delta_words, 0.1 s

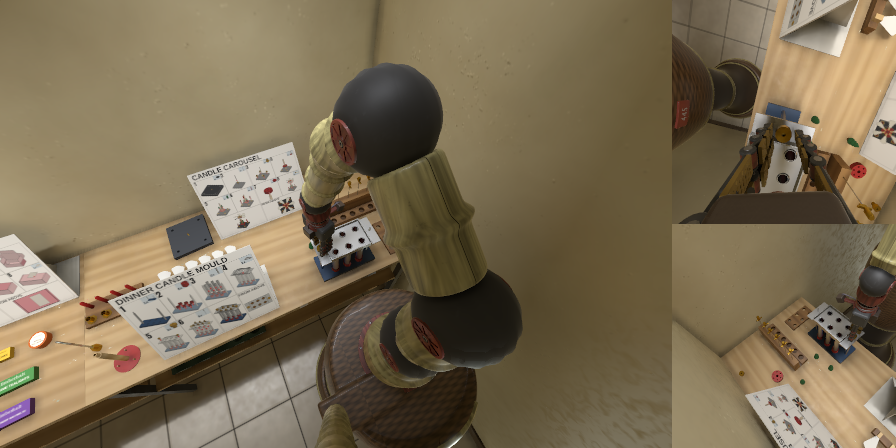R -50 833 398, 0 100 1, -69 -1 73, 34. Base. Camera 1853, 0 87 50, 100 0 0

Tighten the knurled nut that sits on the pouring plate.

R right 0 ccw 31
